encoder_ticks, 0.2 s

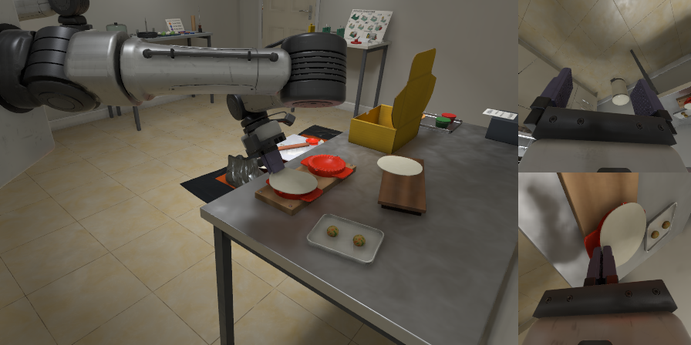R joints 45 94 -70 121 67 -101 71, 262 -562 57, -36 -45 -82, -52 -63 58, 2. L joints 94 13 -81 101 96 -99 89, 447 -35 237, 0 0 -100, 0 -100 0, 94. Torso joints 267. Base. Camera -488 -551 442, 88 3 -47, 5 -100 1
2559,3112,1253,3429,2809,902,2855,2,3122,2192,1122,3196,3142,927,3061,94,267,0,0,2048

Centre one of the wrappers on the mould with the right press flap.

2559,3112,1253,3429,2809,902,2855,25,3122,2192,1122,3196,3142,927,3061,94,267,0,0,2048
